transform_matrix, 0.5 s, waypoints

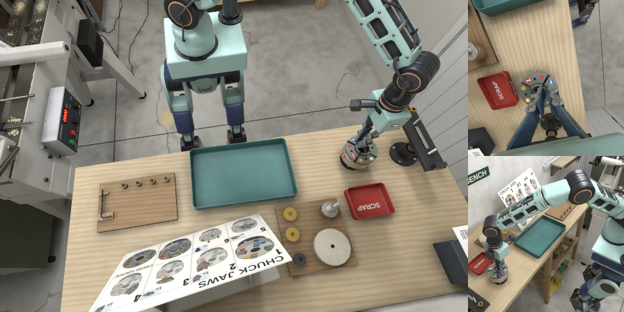R 443 464 109, 5 3 -100, -100 -1 -5, 9. Base. Camera 742 29 809, -41 5 -91, 16 99 -2
matrix: 0.008 -0.999 0.048 0.443 -1.000 -0.007 0.026 0.464 -0.026 -0.048 -0.999 0.109; gripper: 0.009
base: 0.000 0.000 0.000

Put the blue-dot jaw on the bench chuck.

matrix: 0.007 -0.998 0.067 0.442 -0.999 -0.004 0.046 0.463 -0.045 -0.068 -0.997 0.111; gripper: 0.000
